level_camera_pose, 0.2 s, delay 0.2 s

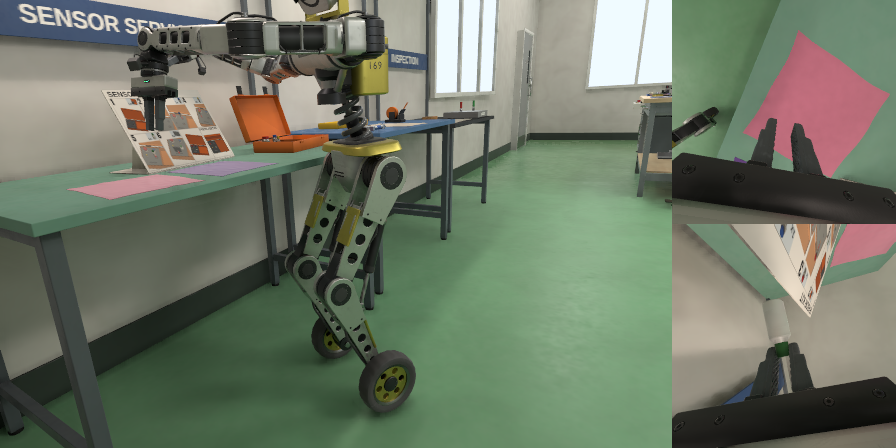R -630 -159 1638, -58 43 -69, 77 1 -64, 14. L -470 35 1112, -8 98 -18, -93 -1 36, 20. Base. Camera 1011, -1 28 96, 100 5 0
R343460659442543431577501436014 L383509528492598482407499536020 B500500500

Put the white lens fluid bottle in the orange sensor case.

R351455652447544428581500441000 L384508528497599484403501524020
